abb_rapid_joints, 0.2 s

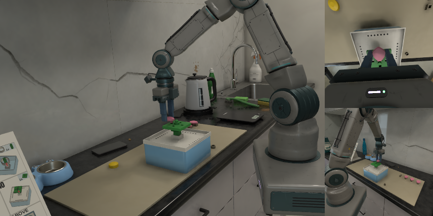R joints 47 22 36 111 -16 52 21, 487 -137 180, -1 0 -100, -41 -91 0, 36. Torso joints 554. Base. Camera 260 975 506, 21 -95 -25, -98 -20 -7
MoveAbsJ [47.4,22.4,36.0,111.5,-16.5,51.7,21.3], vmax, fine, tool0;
g_MoveTo 35.6;
Set_torso [553.7];
Set_base [0.0,0.0,0.0];

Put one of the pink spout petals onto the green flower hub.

MoveAbsJ [47.9,23.4,36.9,111.9,-17.7,50.8,22.5], vmax, fine, tool0;
g_MoveTo 23.9;
Set_base [0.0,-0.1,0.0];
